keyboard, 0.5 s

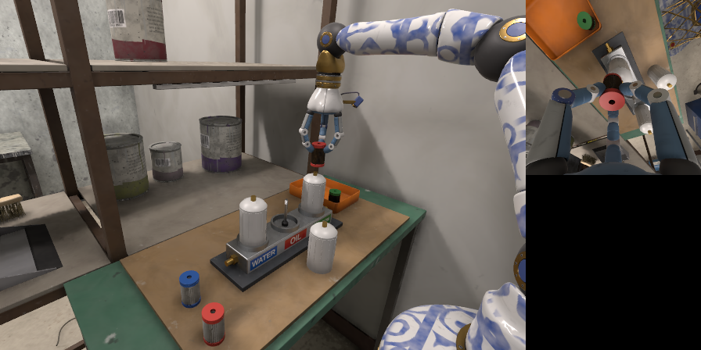R 157 209 708, -1 100 -1, -27 -1 -96, 27, tips 0 -22 146, 17 8 145, -22 12 147. Base. Camera 460, 1 38 92, 100 -3 0

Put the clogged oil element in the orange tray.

> d66 f53 w71 e9 x15 thumb 0 -2 1 index 1 2 2 middle 0 -1 1
